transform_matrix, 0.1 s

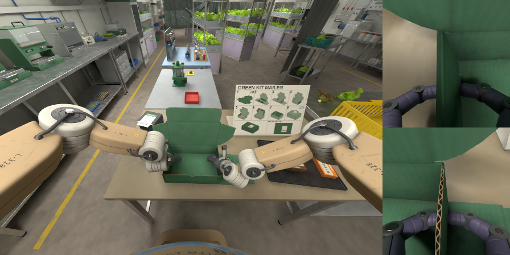R 481 -132 8, 75 10 -66, 5 -99 -9, 0, tips 0 -7 129, 0 8 130. L 464 113 19, 57 0 -82, -2 -100 -2, 20, tips 0 24 129, 0 -12 128. Base. Head 0 44. Camera 101 -1 595, 72 0 -70, 0 -100 0
right matrix: 0.661 0.054 0.748 0.481 -0.033 -0.994 0.100 -0.132 0.750 -0.091 -0.656 0.008; gripper: 0.000; thumb: 0.000 -0.007 0.129; index: 0.000 0.008 0.130
left matrix: 0.820 -0.019 0.573 0.464 -0.025 -1.000 0.002 0.113 0.572 -0.016 -0.820 0.019; gripper: 0.020; thumb: 0.000 0.024 0.129; index: 0.000 -0.012 0.128
base: 0.000 0.000 0.000
head: 0.001 0.769

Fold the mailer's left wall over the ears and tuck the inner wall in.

right matrix: 0.637 0.059 0.769 0.480 -0.029 -0.995 0.100 -0.131 0.771 -0.086 -0.631 0.001; thumb: 0.000 0.003 0.122; index: 0.000 -0.011 0.118
left matrix: 0.821 -0.010 0.571 0.463 -0.026 -0.999 0.020 0.115 0.571 -0.031 -0.820 0.010; gripper: 0.000; thumb: 0.000 0.010 0.124; index: 0.000 0.003 0.121
head: -0.002 0.768
